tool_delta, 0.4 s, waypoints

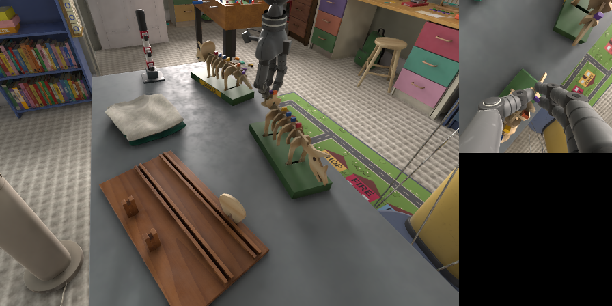R 121 355 676, 5 100 8, 56 -10 82, 2, tips 0 -13 176, 15 7 177, -15 15 178. Camera 500, 1 67 74, 100 -2 0

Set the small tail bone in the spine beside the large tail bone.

R500500502500500500498t500501500i500500500m500497499
